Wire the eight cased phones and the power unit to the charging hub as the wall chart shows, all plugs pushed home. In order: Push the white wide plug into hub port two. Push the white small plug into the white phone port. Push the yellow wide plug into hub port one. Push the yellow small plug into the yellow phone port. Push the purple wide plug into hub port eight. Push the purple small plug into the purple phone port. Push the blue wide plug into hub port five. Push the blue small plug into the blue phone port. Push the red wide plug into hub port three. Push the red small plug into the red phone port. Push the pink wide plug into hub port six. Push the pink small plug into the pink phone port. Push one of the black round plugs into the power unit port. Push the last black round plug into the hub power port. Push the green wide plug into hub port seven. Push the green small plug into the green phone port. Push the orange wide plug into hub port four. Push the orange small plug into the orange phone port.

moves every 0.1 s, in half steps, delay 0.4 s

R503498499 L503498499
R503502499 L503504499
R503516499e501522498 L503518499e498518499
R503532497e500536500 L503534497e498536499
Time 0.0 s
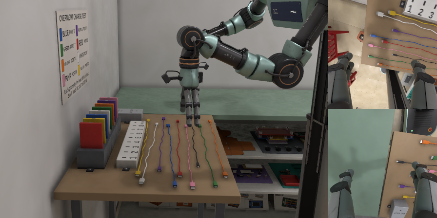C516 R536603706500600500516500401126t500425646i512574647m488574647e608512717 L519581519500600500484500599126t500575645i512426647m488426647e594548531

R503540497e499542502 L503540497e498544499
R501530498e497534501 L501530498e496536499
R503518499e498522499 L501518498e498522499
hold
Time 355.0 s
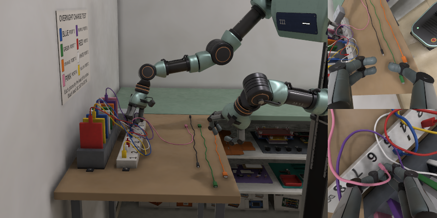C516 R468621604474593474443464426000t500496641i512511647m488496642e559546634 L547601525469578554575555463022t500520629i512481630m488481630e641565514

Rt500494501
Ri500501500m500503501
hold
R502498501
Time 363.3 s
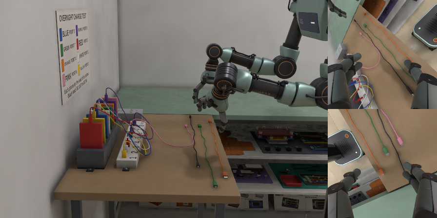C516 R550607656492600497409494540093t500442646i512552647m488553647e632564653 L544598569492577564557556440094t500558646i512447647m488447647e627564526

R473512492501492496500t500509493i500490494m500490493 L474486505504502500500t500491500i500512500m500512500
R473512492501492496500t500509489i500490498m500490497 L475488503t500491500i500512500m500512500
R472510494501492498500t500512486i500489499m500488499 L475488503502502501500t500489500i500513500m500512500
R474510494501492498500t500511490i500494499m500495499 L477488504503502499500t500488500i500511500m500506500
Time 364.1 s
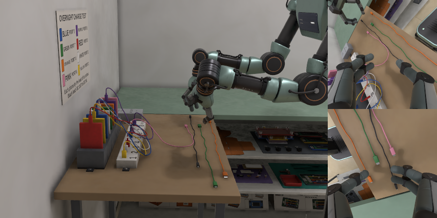C516 R537613653497600498404498529042t500464635i512523631m488523631e618560650 L532594570495574567556558440046t500538646i512475647m488476647e614561527

R484518496501496498500 L476486506503502499500t500497500i500501500m500501500
R484518496501496498500t500505500 L476488506503502499500t500492498i500504499m500504499
R487518495t500501499i500497499m500498500 L477488504503502499500t500489497i500506498m500507498
R489516496500498500500t500501500i500499500m500500501 L478488502504502501500t500500501i500499500m500499500
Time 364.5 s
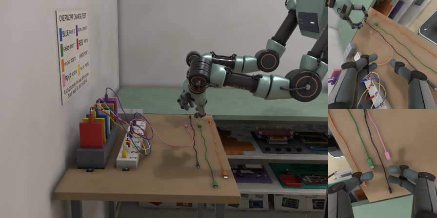C516 R531616652499600500403499524027t500474630i512518631m488518630e612557649 L526592571497572569555559441026t500525646i512482647m488481647e607558527

R491510496t500502499i500498499m500498499 L484490502502502501500t500498500i500501500m500501500
R496506499500498500500t500501500i500501500m500501500 L491494501t500503502i500495502m500495502
Li500496501
hold
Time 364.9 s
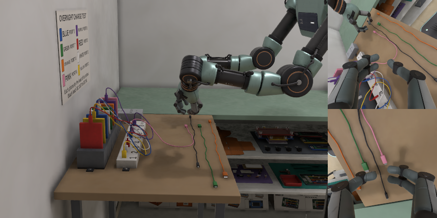C516 R528621651500600500402500522020t500480630i512517631m488517630e607554649 L521590572499570571555560442015t500518644i512486645m488486645e601555528

hold
R502498501
hold
L502498501
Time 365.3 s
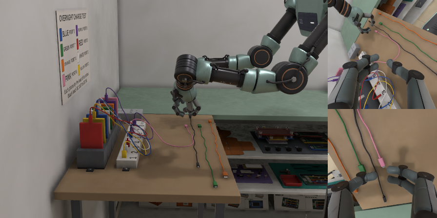C516 R526623650501600500402501520018t500481629i512517630m488517630e605553649 L518588572500570572554560442018t500518645i512484646m488483646e598553528

hold
hold
hold
hold
R502510501
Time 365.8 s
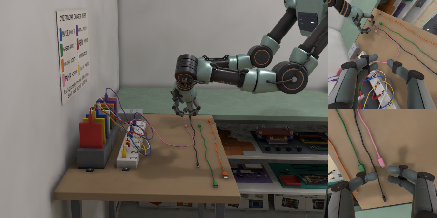C516 R526623650500600500402500520019t500481629i512517630m488518630e605552649 L518589573500570572554560442020t500519645i512482646m488482647e598553529

R502524501500502500500
R501534503
R503540503499502502500
R504536501
R504526501
R502514501
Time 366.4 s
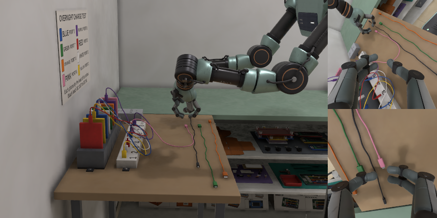C516 R526625651501600500402501521019t500481629i512517630m488518630e604552649 L518588573500570572554560442020t500519645i512482646m488482647e598553529

R502510501
hold
R504500500
hold
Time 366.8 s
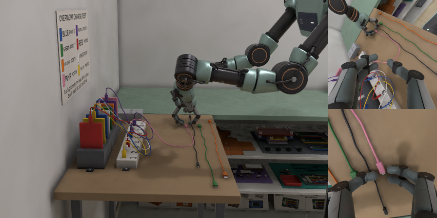C516 R526633651500600500402500522019t500481629i512517630m488518630e602551650 L518588573500570572554560442020t500519645i512482646m488482647e598553529

hold
hold
R502498501
R502500501
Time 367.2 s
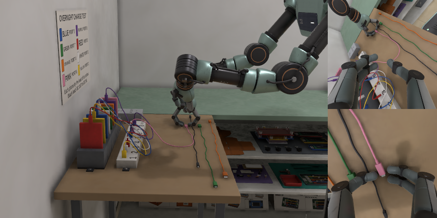C516 R526635651500600500402500522019t500481629i512517630m488518630e602550650 L518588573500570572554560442020t500519645i512482646m488482647e598553529

hold
Rt500504500i500496500m500496500
Rt500505500i500495500m500495500
hold
Rt500503500i500495500m500495500
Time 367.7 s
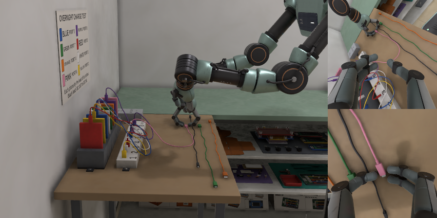C516 R526635651500600500402500522019t500481629i512517630m488518630e602550650 L518588573500570572554560442020t500519645i512482646m488482647e598553529

Rt500503500i500495500m500495500
Rt500503500i500498500m500495500
Rt500498500i500501500m500495500
Rm500495500
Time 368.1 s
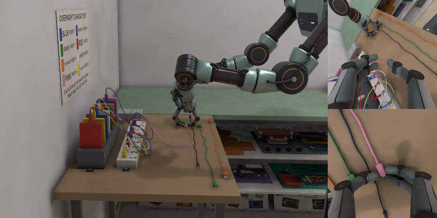C516 R526635651500600500402500522010t500486629i512513630m488513630e602550650 L518588573500570572554560442020t500519645i512482646m488482647e598553529

Rm500495500
Rm500495500
Rm500495500
Rt500503499i500499499m500500499
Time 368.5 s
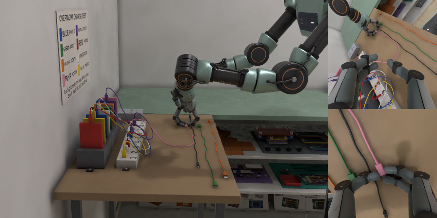C516 R526635651500600500402500522007t500486629i512512631m488508631e602550650 L518588573500570572554560442020t500519645i512482646m488482647e598553529

R504500500t500505498i500496498m500499498
Rt500506498m500499498
Rt500504499
Rt500505498i500495498m500498499
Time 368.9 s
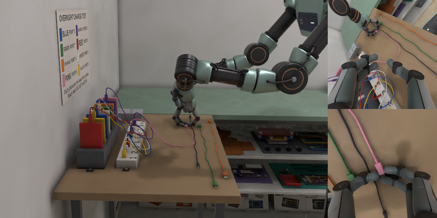C516 R526635651500600500402500522005t500485629i512512631m488502630e602550650 L518588573500570572554560442020t500519645i512482646m488482647e598553529

Rt500506497i500494498m500498499
Rt500507497m500497499
Rt500507496i500492497m500497499
Rt500508496m500497499
Rt500509495i500490496m500497499
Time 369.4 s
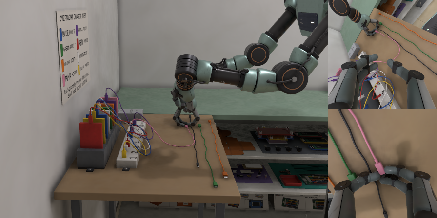C516 R526635651500600500402500522002t500487629i512512630m488501629e602550650 L518588573500570572554560442020t500519645i512482646m488482647e598553529

hold
R502496501 L500498506
R500490500 L496500511
R500478496 L492500516
R501464487 L488500519
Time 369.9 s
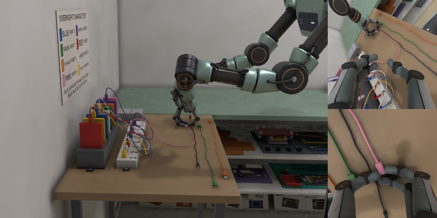C516 R526635651500600500402500522000t500488629i512512631m488498628e602550650 L518588573500570572554560442020t500519645i512482646m488482647e598553529

R499448474 L490500520
R496436462498502499500 L490500520
R494438450492504499500 L488500521
R491450445482506497500 L488500521
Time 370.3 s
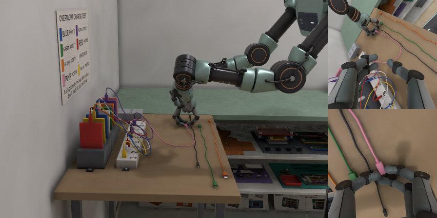C516 R526633651500600500402500522000t500488629i512513632m488498628e602551650 L517589575500570572554560442020t500519645i512482646m488482647e597552530

R490458443474510496500 L489500522
R491464441468512494500 L487500523
R490466438465512495500 L487500523
R491468441465510495500 L489500522
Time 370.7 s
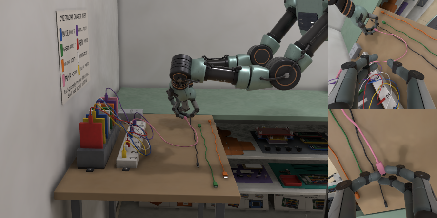C516 R525621643500600497403501523000t500488629i512513632m488498628e604551645 L514589579500570572554560442020t500519645i512482646m488482647e594550533

R492466439465510495500 L490500520
R492468439465512495500 L490500520
R490466438465512497500 L488500521
R492468439465512495500 L488500521
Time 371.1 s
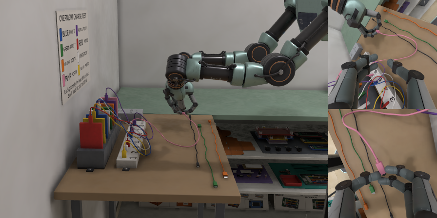C516 R522614629502597475405510530000t500488629i512513632m488498628e601549645 L510590584500570572554560442020t500519645i512482646m488482647e590547537

R493470440465512495500 L488500521
R493468441465512495500 L490500520
R494474450471510497500 L492498516
R497480464479506498500 L496498511
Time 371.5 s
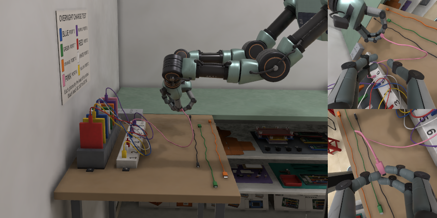C516 R519607615502587451408521534000t500488629i512513632m488498628e598547645 L507591588500570572554560442020t500519645i512482646m488482647e587544540

R501488481 L500498506
hold
hold
hold
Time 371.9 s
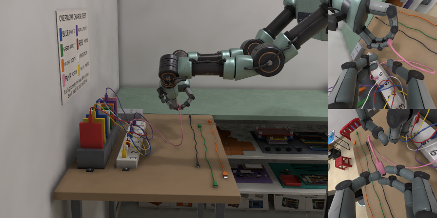C516 R517600602500573432412532535000t500488629i512513632m488498628e596545645 L504591593500570572554560442020t500519645i512482646m488482647e584540542

hold
hold
hold
L511498500504498501500
L520500499507496503500
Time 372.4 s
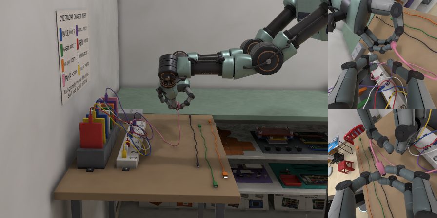C516 R516599600499570429412534534000t500488629i512513632m488498628e596545644 L504591593500570572554560442020t500519645i512482646m488482647e583540542

L529500498509492504500
L535500499510490506500
L536502501512492507500
L532504502511492504500
L521502502507494503500
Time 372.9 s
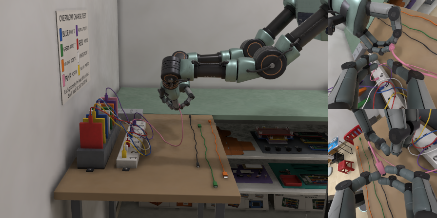C516 R516599600499570429412534534000t500488629i512513632m488498628e596545644 L506591593497567574555563445020t500519645i512482646m488482647e586543542

L512502502504498501500t500496500i500504500m500504500
L504504506t500495500m500505500
L504504506t500495500i500505500m500505500
L502502505t500495500i500505500m500505500
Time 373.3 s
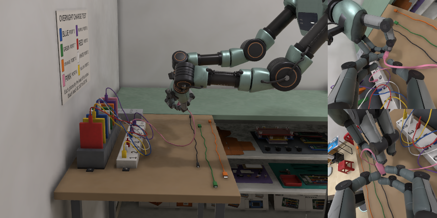C516 R517599600499570429412534534000t500488629i512513632m488498628e596545644 L513592593490561578556569454020t500519645i512482646m488482647e597552540

L503500503t500495500i500505500m500505500
L503500503t500495500i500505500m500505500
Lt500495500i500505500m500506500
Lt500501500i500501500m500506500
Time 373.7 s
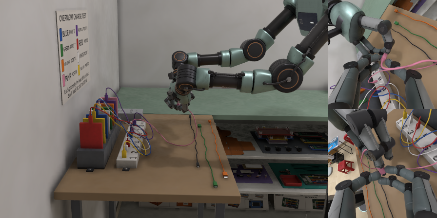C516 R516599600499570429412534534000t500488629i512513632m488498628e596545644 L513593594489560579556569454010t500514645i512486646m488487647e599553541

R503498499 L504498501m500506500
Rt500509495i500488494m500497498 Lt500501499i500500499m500506499
L503500503t500491497i500506498m500504498
Lt500482492i500514494m500510494
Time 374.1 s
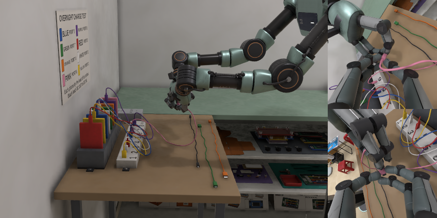C516 R516599600499570429412534534000t500489629i512513632m488498628e596545644 L513594595489560579556569454002t500510646i512490647m488493647e599553541

Lt500483492
L504498501t500484492i500514494
L503498503t500486494i500513495m500506497
hold
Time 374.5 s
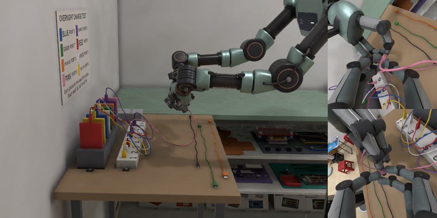C516 R516599600499570429412534534000t500489629i512513632m488498628e596545644 L514594595489560579556569454000t500509645i512490647m488499646e599553541

L503500503t500485492i500514494m500507496
Lt500482490i500517492m500510494
Lt500479488i500520491m500512493
Lt500477486i500522489m500514492
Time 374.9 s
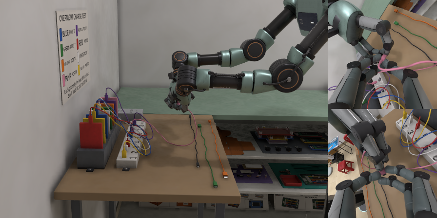C516 R516599600499570429412534534000t500489629i512513632m488498628e596545644 L514594595489560579556569454000t500507645i512490647m488501644e600553541

Lt500475484i500524488m500516491
Lt500472481i500527486m500517489
hold
Rt500506497i500491496m500498499 Lt500473482
